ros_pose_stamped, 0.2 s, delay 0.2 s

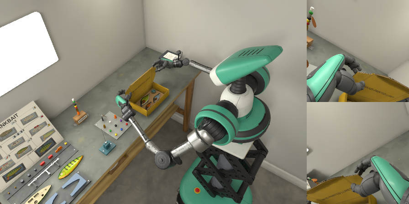R 663 -137 164, 30 92 -26, 95 -31 -1, 30, tips 15 25 125, 24 69 125, 6 70 125, -10 40 66, -22 39 59. L 665 157 162, 29 -92 -26, -95 -30 0, 29, tips 16 -25 124, 23 -69 126, 6 -69 126, -10 -40 66, -21 -39 60. Base. Camera -160 891 1230, 44 -53 -73, -79 -61 -4
right_pose: {position: {x: 0.6631, y: -0.1374, z: 0.1639}, orientation: {x: -0.643, y: -0.465, z: -0.491, w: 0.360}}
right_gripper: {position: 0.0299}
right_thumb: {thumb_x: 0.0148, thumb_y: 0.0245, thumb_z: 0.1246}
right_index: {index_x: 0.0237, index_y: 0.0691, index_z: 0.1254}
right_middle: {middle_x: 0.0060, middle_y: 0.0696, middle_z: 0.1252}
right_ring: {ring_x: -0.0096, ring_y: 0.0405, ring_z: 0.0663}
right_little: {little_x: -0.0217, little_y: 0.0394, little_z: 0.0594}
left_pose: {position: {x: 0.6646, y: 0.1566, z: 0.1620}, orientation: {x: 0.640, y: -0.469, z: 0.489, w: 0.362}}
left_gripper: {position: 0.0294}
left_thumb: {thumb_x: 0.0156, thumb_y: -0.0248, thumb_z: 0.1244}
left_index: {index_x: 0.0234, index_y: -0.0693, index_z: 0.1255}
left_middle: {middle_x: 0.0062, middle_y: -0.0692, middle_z: 0.1255}
left_ring: {ring_x: -0.0098, ring_y: -0.0403, ring_z: 0.0661}
left_little: {little_x: -0.0211, little_y: -0.0393, little_z: 0.0598}
base: {forward: 0.0000, left: 0.0000, turn_left: 0.000}

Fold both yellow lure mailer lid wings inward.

right_pose: {position: {x: 0.6656, y: -0.1296, z: 0.1615}, orientation: {x: -0.644, y: -0.465, z: -0.490, w: 0.359}}
right_gripper: {position: 0.0298}
right_thumb: {thumb_x: 0.0149, thumb_y: 0.0244, thumb_z: 0.1245}
right_ring: {ring_x: -0.0096, ring_y: 0.0405, ring_z: 0.0664}
right_little: {little_x: -0.0215, little_y: 0.0394, little_z: 0.0594}
left_pose: {position: {x: 0.6666, y: 0.1498, z: 0.1596}, orientation: {x: 0.640, y: -0.469, z: 0.489, w: 0.362}}
left_gripper: {position: 0.0291}
left_thumb: {thumb_x: 0.0154, thumb_y: -0.0249, thumb_z: 0.1244}
left_ring: {ring_x: -0.0098, ring_y: -0.0398, ring_z: 0.0667}
left_little: {little_x: -0.0206, little_y: -0.0392, little_z: 0.0593}
base: {forward: 0.0002, left: 0.0000, turn_left: 0.000}
